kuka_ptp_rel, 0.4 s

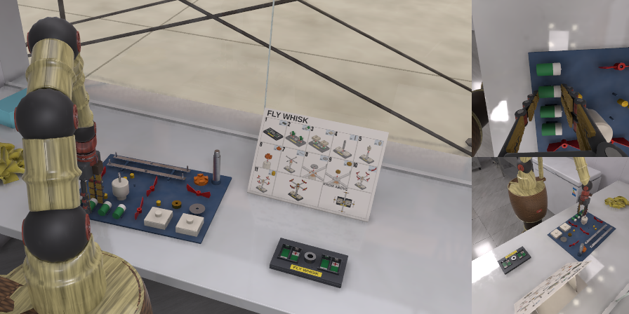R joints -32 25 36 92 0 27 115, 489 285 35, 0 0 -100, 99 12 0, 49. Torso joints 261. Base. Camera -560 -587 1094, 78 29 -55, 37 -93 4

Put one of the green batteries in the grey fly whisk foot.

PTP_REL {A1 0.92, A2 -3.55, A3 -0.60, A4 2.26, A5 0.10, A6 1.45, A7 -3.51}
GRIP(39.8)
